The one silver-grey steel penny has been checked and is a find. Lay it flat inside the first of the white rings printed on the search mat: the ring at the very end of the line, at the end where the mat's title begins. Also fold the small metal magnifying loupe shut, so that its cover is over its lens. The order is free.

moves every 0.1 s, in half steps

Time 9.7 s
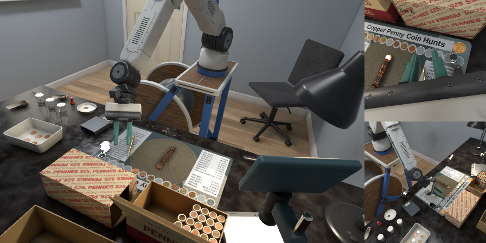C533 R458617390506569428400500492027

R408504548500508500500
R410510548500506500500
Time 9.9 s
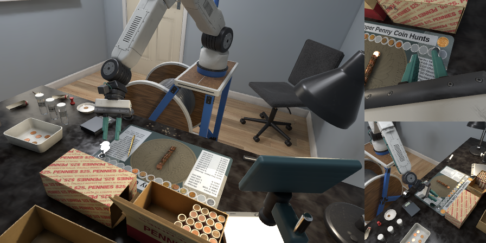C533 R447618396504569428400500495027

R418518544500506500500
R427524538
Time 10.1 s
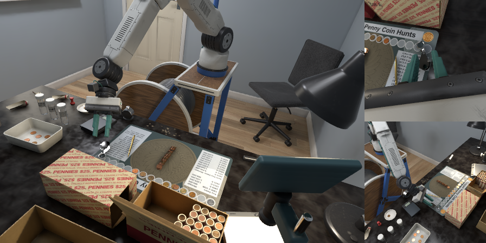C533 R438620401503569428400500497027

R447524529
R466520520
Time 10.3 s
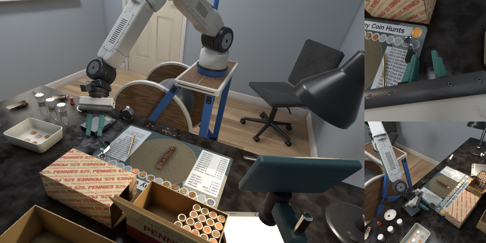C533 R432622404502569428400500497027

R484512510
hold
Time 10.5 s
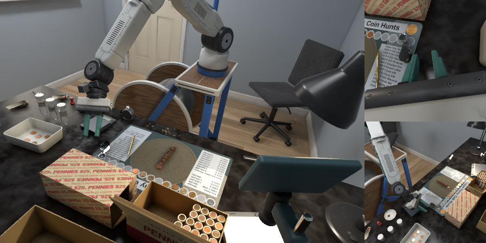C533 R430624405502569428400500497027

hold
hold
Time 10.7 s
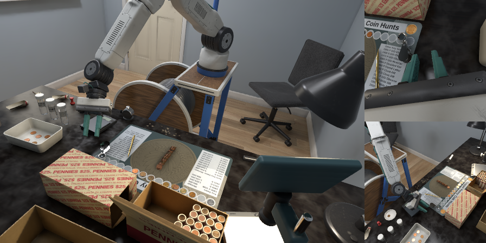C533 R430624405502569428400500497027

R504512491
R511524485
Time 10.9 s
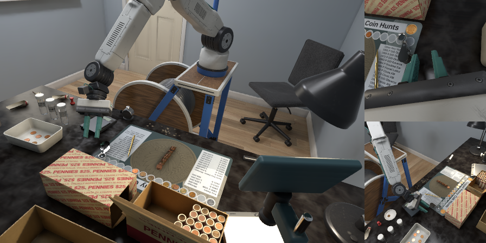C533 R430626404502569428400500497027

R522524487
R529514493
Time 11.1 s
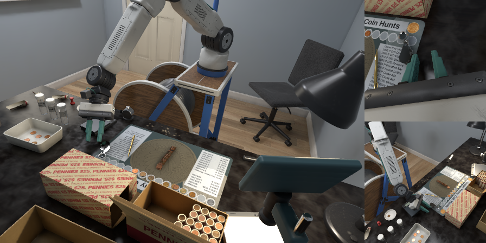C533 R433628403502569428400500497027

R537508500
R540502503
